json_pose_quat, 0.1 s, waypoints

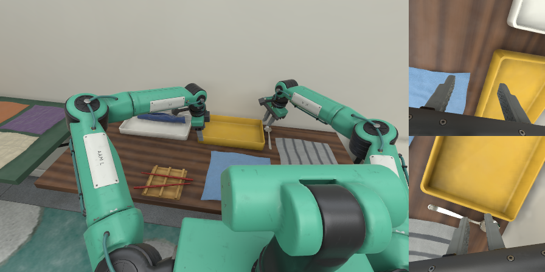R 825 -142 114, 22 14 -97, 82 50 26, 24. L 687 169 123, 19 -14 -97, 98 -2 20, 66. Base. Camera -68 114 698, 78 5 -62, 9 -100 4
{"right": {"position": [0.825, -0.142, 0.114], "rotation": [0.059, 0.484, 0.865, 0.117], "gripper": 0.024}, "left": {"position": [0.687, 0.169, 0.123], "rotation": [0.118, 0.713, 0.691, 0.022], "gripper": 0.066}, "base": [0.000, 0.000, 0.000]}

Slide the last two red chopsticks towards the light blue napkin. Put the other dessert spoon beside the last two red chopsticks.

{"right": {"position": [0.834, -0.156, 0.110], "rotation": [0.069, 0.357, 0.928, 0.082]}, "left": {"position": [0.621, 0.204, 0.121], "rotation": [0.097, 0.711, 0.696, 0.015]}}
